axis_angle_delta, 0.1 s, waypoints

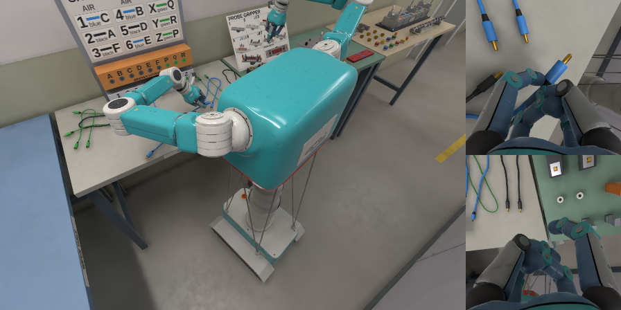R 382 -383 1113, 19 7 -98, -92 -33 -20, 0, tips 0 15 98, 17 0 123, 0 -15 75, -17 0 123. L 421 20 917, -20 -53 -82, -27 -78 57, 0, tips 0 -15 97, 7 0 120, 0 15 75, -10 0 121. Base. Camera -269 530 1597, 43 -45 -78, -71 -71 1

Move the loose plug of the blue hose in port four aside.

right position: 0.0 0.1 0.1; rotation: 0.53 -0.16 0.83 0.5; thumb: 0.0 0.8 -1.3; index: -0.1 0.0 -0.1; middle: 0.0 -0.2 0.4; ring: 0.1 0.0 -0.1
left position: -3.5 -1.9 -2.0; rotation: 0.20 -0.02 -0.98 8.1; thumb: 0.0 -0.8 -1.4; index: -1.3 0.0 -0.8; middle: 0.0 0.2 0.4; ring: 1.3 0.0 -0.8
base: 0.1 0.0 0.0
